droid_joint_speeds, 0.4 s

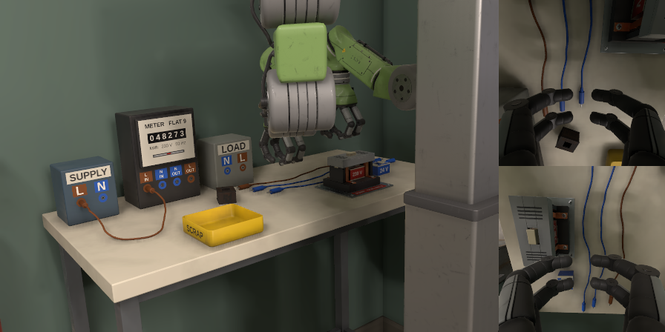R joints 9 -23 91 47 114 154 102, 471 -261 962, 0 -1 -100, 100 7 0, 23, tips 18 -20 130, 18 19 131, -18 19 131, -18 -20 131. L joints -34 9 56 47 120 147 154, 486 -73 922, 0 1 -100, -100 0 0, 23, tips 19 20 131, 18 -20 131, -18 -20 131, -18 20 131. Torso joints 714. Base. Camera -510 695 1218, 81 -54 -23, -57 -82 -6

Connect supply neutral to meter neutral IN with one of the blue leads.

[0.38, 0.19, -0.01, -0.16, -0.06, 0.07, -0.39, 0.54, 0.000, -0.046, 0.022, 0.000, 0.047, 0.025, 0.000, 0.047, 0.025, 0.000, -0.048, 0.025, 0.00, 0.00, -0.05, 0.04, 0.04, -0.04, 0.03, 0.81, 0.000, 0.000, 0.000, 0.000, 0.000, 0.000, 0.000, 0.000, 0.000, 0.000, 0.000, 0.000, -0.010, 0.000, 0.000, 0.000]
